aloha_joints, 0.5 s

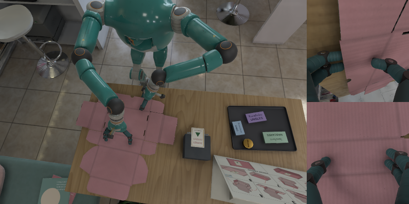R joints 127 27 -87 52 -103 72 -31, 735 0 22, 47 -6 -88, -5 -100 4, 105, tips 0 -62 146, 12 61 147, -12 60 146. L joints 126 73 -92 119 -88 51 70, 511 83 12, 23 -38 -90, 96 -3 27, 45, tips 0 31 130, 12 -30 129, -12 -31 130. Torso joints 327. Base. Camera 832 247 891, -35 -11 -93, -17 98 -5
[2.199, 1.279, -1.612, 2.081, -1.541, 0.889, 1.215, 0.35, 0.000, 0.031, 0.130, 0.012, -0.030, 0.129, -0.012, -0.031, 0.130, 2.215, 0.473, -1.526, 0.910, -1.796, 1.253, -0.547, 0.84, 0.000, -0.062, 0.146, 0.012, 0.061, 0.147, -0.012, 0.060, 0.146, 0.327, 0.000, 0.000, 0.000]

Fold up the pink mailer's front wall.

[2.191, 1.256, -1.610, 2.024, -1.521, 0.887, 1.173, 0.35, 0.000, 0.031, 0.130, 0.012, -0.030, 0.131, -0.012, -0.030, 0.131, 2.245, 0.485, -1.530, 0.957, -1.785, 1.311, -0.530, 0.82, 0.000, -0.060, 0.147, 0.012, 0.061, 0.147, -0.012, 0.059, 0.147, 0.328, 0.000, 0.000, 0.000]
